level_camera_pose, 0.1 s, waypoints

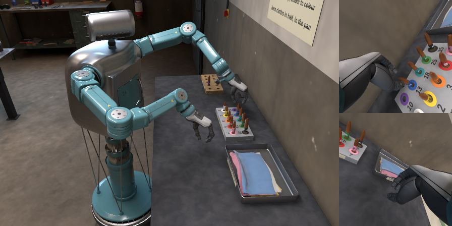R 133 724 959, 7 100 -3, 92 -7 -39, 20, tips 15 29 124, 21 64 125, 4 64 125. L 365 731 1289, 7 100 -2, -93 8 35, 16, tips 15 -26 125, 15 -69 125, 6 -44 74. Base. Camera 846, -1 52 85, 100 3 0
R533681490507600497592493461020t500500500i500500500m500500500 L591683572507600498407508535016t500500500i500500500m500500500 B500500500

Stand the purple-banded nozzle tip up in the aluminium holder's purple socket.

R533681490507600497592493461021 L590679578507600498406507534016t500501500i500500501
